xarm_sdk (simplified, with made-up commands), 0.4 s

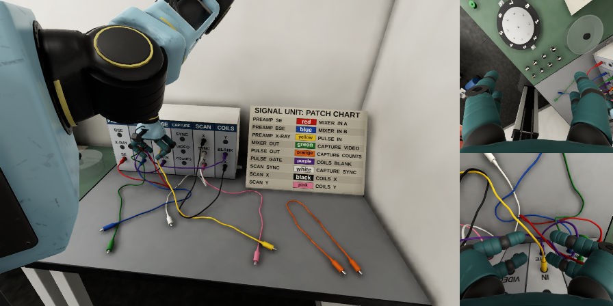R 441 -320 129, 2 -1 -100, 64 76 1, 30, tips 19 -21 109, 19 25 110, -19 21 109, -19 -21 109. L 548 107 361, -1 0 -100, 29 -96 0, 112, tips 19 66 131, 19 -66 131, -19 -66 131, -19 66 131. Base. Camera -256 -198 520, 76 -44 -48, -49 -87 3
right.set_servo_cartesian([441.2, -319.9, 129.5, 179.5, 1.1, 139.9])
right.set_gripper_position(230)
right.move_thumb(18.5, -21.4, 108.8)
right.move_index(18.6, 25.0, 109.5)
right.move_middle(-18.6, 21.4, 109.1)
right.move_ring(-18.6, -21.0, 108.6)
left.set_servo_cartesian([547.6, 106.7, 361.1, -180.0, 0.3, 17.0])
left.set_gripper_position(850)
left.move_thumb(18.6, 66.1, 131.0)
left.move_index(18.6, -66.1, 131.0)
left.move_middle(-18.6, -66.1, 131.0)
left.move_ring(-18.6, 66.1, 131.0)
base.move(0.0, 0.0, 0.0)

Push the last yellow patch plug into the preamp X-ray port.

right.set_servo_cartesian([322.5, -306.0, 125.9, 179.8, 0.1, 120.8])
right.set_gripper_position(202)
right.move_thumb(18.5, -21.4, 108.7)
right.move_index(18.6, 21.0, 108.5)
right.move_middle(-18.6, 21.7, 109.2)
right.move_ring(-18.6, -21.0, 108.5)
left.set_servo_cartesian([546.9, 106.4, 361.4, -180.0, 0.2, 17.0])
base.move(-0.1, 0.0, 0.0)
